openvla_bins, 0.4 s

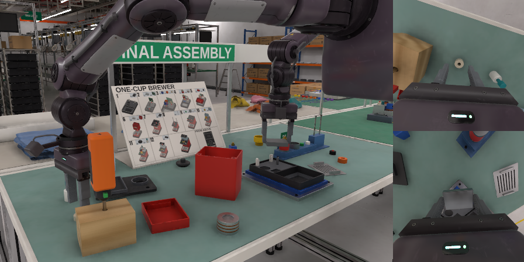R 267 28 1065, -1 97 24, 100 2 -6, 70. L -270 160 732, -1 97 23, -73 -17 66, 47. Base. Camera 374, 1 -97 -23

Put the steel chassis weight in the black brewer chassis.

147 160 49 128 27 103 139 128 128 128 128 128 128 109 128 128 128
